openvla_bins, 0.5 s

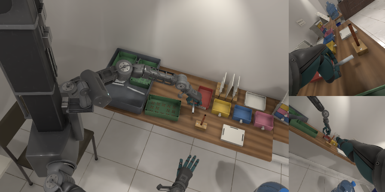R 208 412 1467, 20 24 95, 48 -87 12, 30, tips 56 104 74, 27 144 97, 4 153 102, -18 145 97. L 318 61 1797, -1 62 79, -99 -12 8, 1, tips 18 -34 106, 19 -56 108, 6 -45 63, -10 -43 55. Base. Camera 1500, 6 -61 -79

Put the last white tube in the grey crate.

128 128 128 128 128 128 78 128 128 128 128 128 128 128 128 128 128 128 128 131 105 99 128 128 128 0 128 128 128 128 128 128 128 128 128 128 128 128 128 128 128
